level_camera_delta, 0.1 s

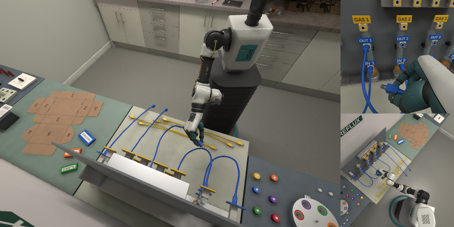R 108 653 292, 29 79 -53, -75 -16 -65, 2, tips 15 35 124, 16 60 125, 6 45 63, -10 43 56, -22 42 51. Base. Camera 1679, -3 82 57, 100 4 0

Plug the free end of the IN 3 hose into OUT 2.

R473500482499531494498t504530487i506471486m500500500r500500500l501499501 B500500500
